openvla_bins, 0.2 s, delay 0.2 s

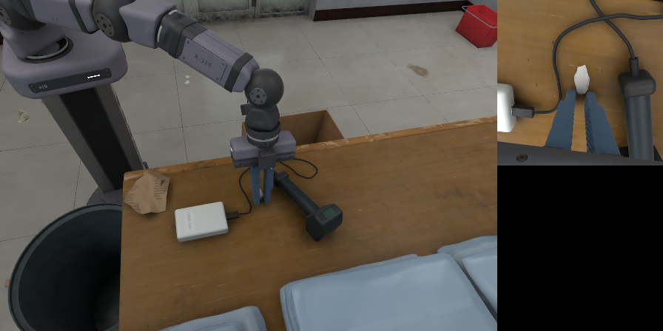R 30 77 693, 1 79 62, 97 -15 17, 14. Camera 1357, 4 -61 -79

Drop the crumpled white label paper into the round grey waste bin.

126 122 133 135 128 129 28
